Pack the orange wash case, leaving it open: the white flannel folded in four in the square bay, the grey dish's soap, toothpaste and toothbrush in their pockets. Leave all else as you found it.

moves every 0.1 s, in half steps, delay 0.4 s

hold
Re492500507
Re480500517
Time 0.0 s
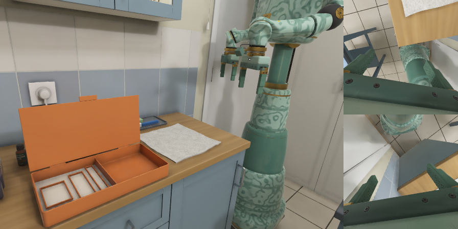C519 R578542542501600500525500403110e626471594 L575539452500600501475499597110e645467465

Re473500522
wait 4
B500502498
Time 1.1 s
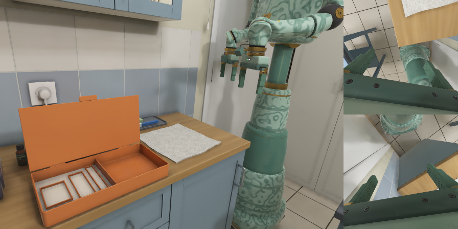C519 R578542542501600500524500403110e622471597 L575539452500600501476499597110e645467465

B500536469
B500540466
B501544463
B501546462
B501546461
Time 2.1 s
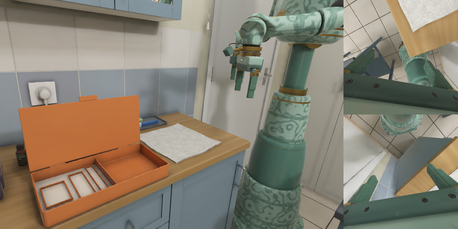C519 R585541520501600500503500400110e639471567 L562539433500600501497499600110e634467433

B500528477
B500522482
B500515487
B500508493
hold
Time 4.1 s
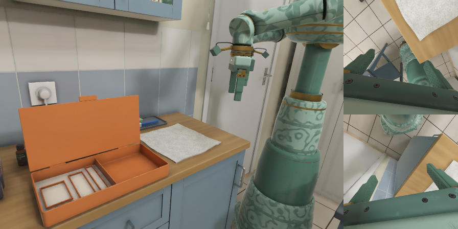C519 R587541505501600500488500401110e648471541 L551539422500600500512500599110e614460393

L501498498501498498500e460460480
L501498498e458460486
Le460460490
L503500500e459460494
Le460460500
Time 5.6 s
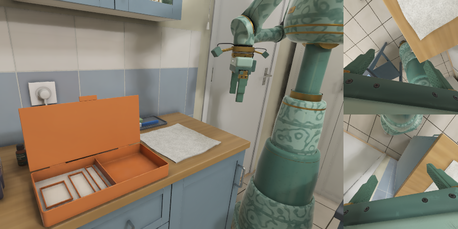C519 R587542505501600500488500401110e648471541 L551539422500600501512499599110e583429385

hold
R498498499500496500500
R493496492499488502500
R488492486498478503500
R484488481496468505500
R481486476495460506500
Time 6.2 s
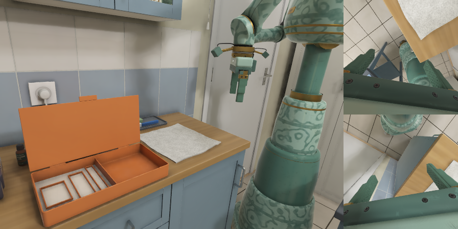C519 R587541505501600500488500401110e648471541 L551539422500600501513499599110e583429385

R478484469496450509500
R475480466496442512500
R475478464496432512500e472492507
R474476461498424513500
R477476458499418514500
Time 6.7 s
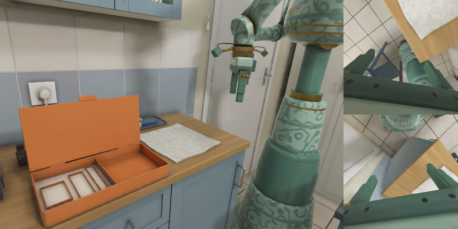C519 R584539501498600498511498401110e644471542 L551539422500600501513499599110e583429385

R480478460501414516500
R484478461502408517500
R488478463504404518500
R490482467507400518500
R493484472508398519500
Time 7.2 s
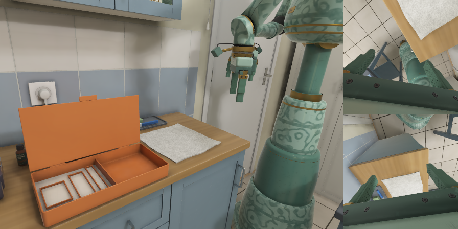C519 R577534491490599491569501428110e636468544 L551539422500600501513499599110e583429385

R497488478508398519500
R500492483511398518500
R502496491514398518500
R503498500515400516500
R504500505514404515500
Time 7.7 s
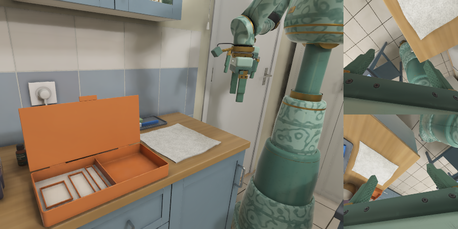C519 R573529482485598484598517510110e624464548 L551539422500600501513499599110e583429385

R503504510515408514500
R504506515516414512500e464472515
R503506520514418511500e465472516
R502506524514424508500e471474516
R502508527514432508500e475474514
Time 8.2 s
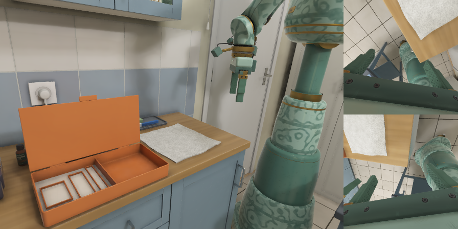C519 R573528480485597482546522586110e614458553 L551539422500600501513499599110e583429385

R502508527512438507500e478476513
R501506526511446506500e480480510
R499504524510454503500e483482510
R499504522509462502500e487484508
R500504517506470502500e491488506
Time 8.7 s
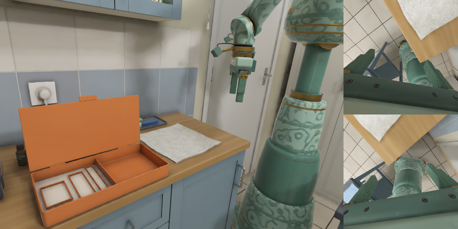C519 R574530485488598486474510596110e606451556 L551539422500600501513499599110e583429385

R500502513504480501500e492492504
R500500507503488500500
hold
hold
hold
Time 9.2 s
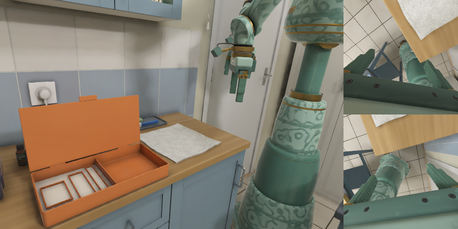C519 R574531491489599490438501578110e602446559 L551539422500600501513499599110e583429385

R502500501
R502500501500500500460 L502500501500498500460
R497504498500500500460 L494502505498490503460
R490510493500500500460 L481506508497478508460
R483518490500500500469 L468510513496464512469e490508527
R477526488 L458512519494452515500
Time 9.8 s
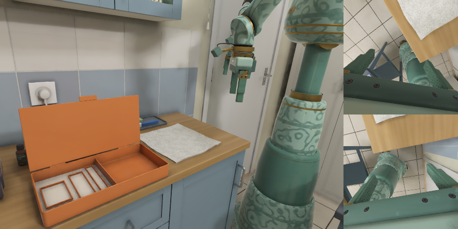C519 R574531492490599491434500575110e601446559 L551539422500600501512499599110e583429385

R472528484499500502500 L453512522493446520500
R472528484 L453514522493444520500
R475528484 L452514521493444520500
R475528484 L453514520493444520500
R477522488 L462510517492454517500
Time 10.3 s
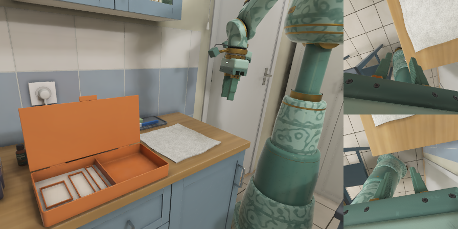C519 R569536490490599491434500575040e601447554 L544541426491600496482502598040e581431391

R484516491 L472508514495464514500
R491508496500500503500 L484504508497480508500
hold
hold
hold
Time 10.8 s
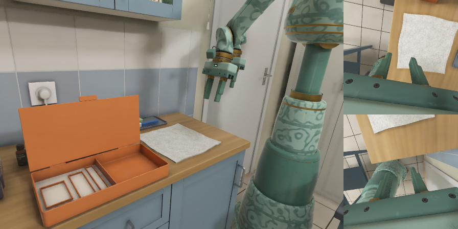C519 R563543486490599491434501575040e602449542 L532544431481597484438501579040e580438404

hold
R500500500
L500498500500498500500
Re498504503 Le494498498
hold
Re494508511 Le493502490
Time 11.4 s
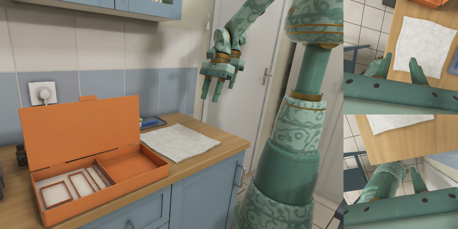C519 R562544485489599491434500575040e602449540 L531545431480596482434500575040e580439408

hold
Re493512512 Le494504485
Re492512514 Le494504485
Re492516514 Le493508482
Re492514514 Le494506485
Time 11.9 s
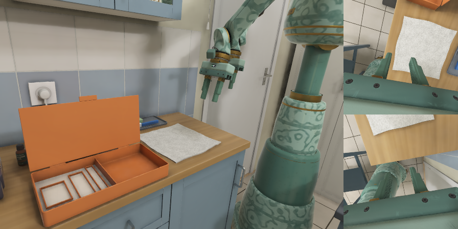C519 R562544485489599491434500575040e601450541 L531545431480596482433500574040e579439407

R503498500e492516514 Le495508484
Re492516514 Le493508482
Re491518516 Le493508482
Re491520516 L502500501e493510482
Re489520514 Le493512482
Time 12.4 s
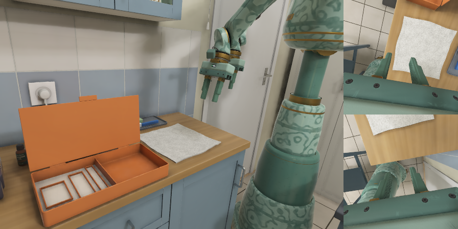C519 R562544485489599491434500575040e599453545 L531545431480596481433500574040e578441403

Re489520514 Le494512481
Re489522514 Le494512481
Re489522514 Le494514481
Re489524514 Le494514481
Re488524513 Le496516482
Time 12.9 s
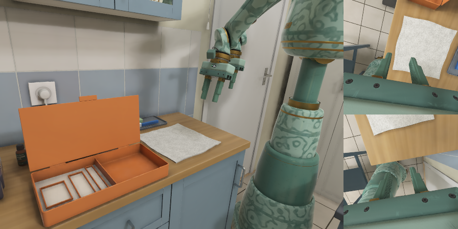C519 R562544485489599491434499575040e597458549 L531545431479596481433500575040e576443399

Re488524513 Le496516482
Re489524512 Le496516482
Re487522510 Le496516485
Re487522510 L499498502e496516485
Re487522510 Le498518486
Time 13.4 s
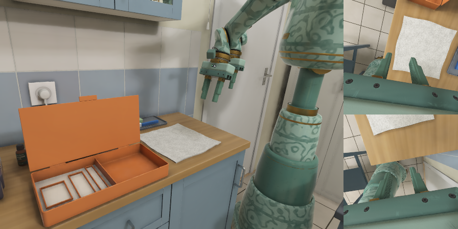C519 R562544485489599491434499575040e594464554 L531545431479596482434500575040e575447393

Re488522509 Le498518486
Re487520508 L502500501e498518486
Re487522508 Le497518488
Re487522508 Le498518486
Re488522506 L500500500e500520487
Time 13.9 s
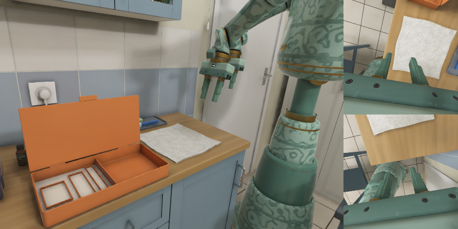C519 R562544485489599491434500575040e591470557 L531544431479596482434500575040e574451389

Re486520505 L500500500501500498500e498518489
Re486518505 L500500500e498518489
Re486518505 Le498520489
Re486518505 Le499520492
Re488518503 L499500502e499520492
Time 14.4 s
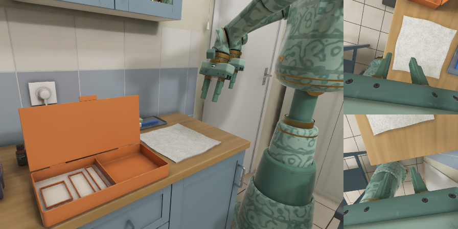C519 R562544485489599491434499575040e588476559 L531544431479596482434500575040e573456385

Re488516503 Le499518492
R500500500501500498500e488516503 Le498518493
R503500500e486516502 Le499520492
Re486516502 Le499520492
Re488516503 Le499520492
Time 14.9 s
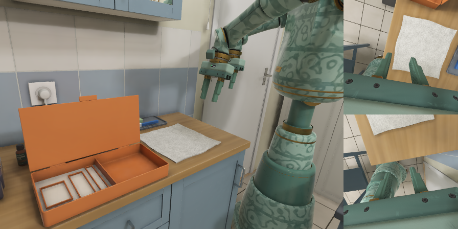C519 R562544485489599491434500575040e584481561 L531544431479596482434500575040e573461382

Re488514503 Le498520493
Re486512502 L500500503e498520493
Re486514502 Le498520493
R500500500e486514502 L500500500e498520493
Re486514502 Le498522493
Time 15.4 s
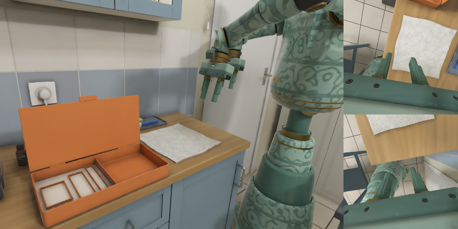C519 R562544485489599491434500575040e581485562 L531544431479596482434500575040e573467380

Re486514502 Le498522493
Re487512500 Le498520496
Re490508500 L500500500e498518496
Re492508501 Le497516498
Re492508501 Le498514499
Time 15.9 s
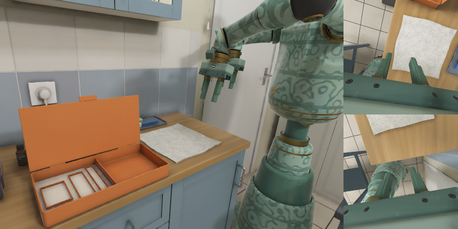C519 R562544485489599491434500575040e577489562 L531545431479596482434500575040e573472378

Re492508501 Le498514499
R500502500e493506500 Le498512499
Re494506501 L499500502e498512499
Re494506501 L500502500500498500500e498512499
Re494506501 L502502501e498510499
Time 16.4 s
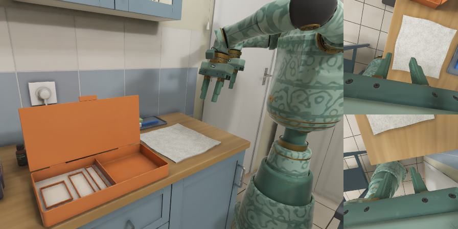C519 R562544485489599491434500575040e574492563 L531544431479596482434500575040e573477376

Le500506497
hold
Re497504500 Le498506499
hold
R502502501 L500502500
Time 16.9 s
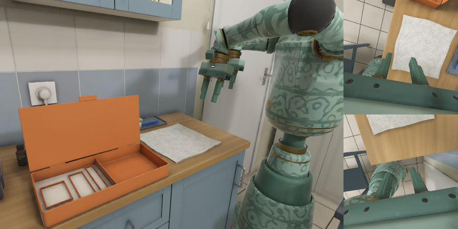C519 R562544485489599491434500575040e573493563 L531545431479596482433500574040e572480376

hold
hold
hold
hold
L500498500
